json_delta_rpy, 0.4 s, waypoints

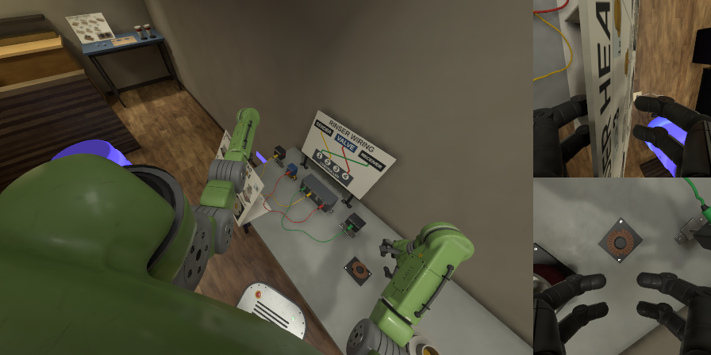R 433 -275 179, 0 0 -100, 94 34 0, 31, tips 18 -24 131, 18 23 131, -18 24 131, -18 -24 130. L 528 455 204, -30 17 -94, -81 47 34, 24, tips 19 20 130, 18 -20 131, -18 -20 131, -18 20 131. Base. Camera 98 38 875, 52 30 -80, 50 -87 0

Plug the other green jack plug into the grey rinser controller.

{"right": {"position": {"x": 0.0, "y": 0.1, "z": 0.0}, "thumb": {"thumb_x": 0.0, "thumb_y": -0.1, "thumb_z": 0.0}, "index": {"index_x": 0.0, "index_y": -0.5, "index_z": -0.2}, "middle": {"middle_x": 0.0, "middle_y": 0.1, "middle_z": -0.1}, "ring": {"ring_x": 0.0, "ring_y": -0.1, "ring_z": -0.1}}, "left": {"position": {"x": -0.2, "y": 0.0, "z": -0.2}, "grip": 0.08, "thumb": {"thumb_x": 0.0, "thumb_y": -6.0, "thumb_z": 0.0}, "index": {"index_x": 0.0, "index_y": 8.8, "index_z": 0.0}, "middle": {"middle_x": 0.0, "middle_y": 8.7, "middle_z": 0.0}, "ring": {"ring_x": 0.0, "ring_y": -8.7, "ring_z": 0.0}}, "base": {"forward": 0.1, "left": 0.0, "turn_left": 0.0}}
